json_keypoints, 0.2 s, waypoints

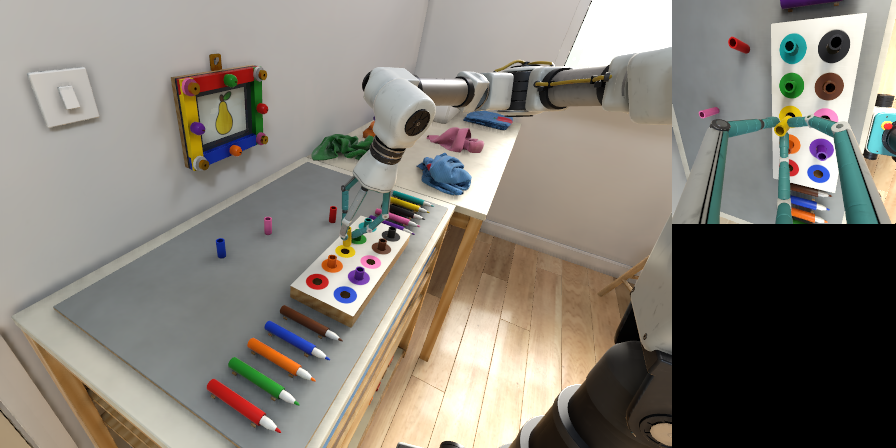R 484 -180 96, 26 -3 -97, -84 48 -24, 14, tips 0 -14 197, 10 6 198, -12 8 198. Base. Camera 234 390 529, 37 -75 -56, -86 -50 9
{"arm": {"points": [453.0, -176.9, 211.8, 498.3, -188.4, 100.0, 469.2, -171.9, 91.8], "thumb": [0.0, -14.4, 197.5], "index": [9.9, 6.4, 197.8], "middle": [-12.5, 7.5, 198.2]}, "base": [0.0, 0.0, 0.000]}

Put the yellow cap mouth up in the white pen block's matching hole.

{"arm": {"points": [444.4, -178.6, 202.2, 491.7, -185.8, 91.6, 475.0, -176.0, 85.7], "thumb": [-0.5, -6.7, 195.0], "index": [-2.8, 1.5, 193.5], "middle": [4.4, -2.4, 191.2]}}
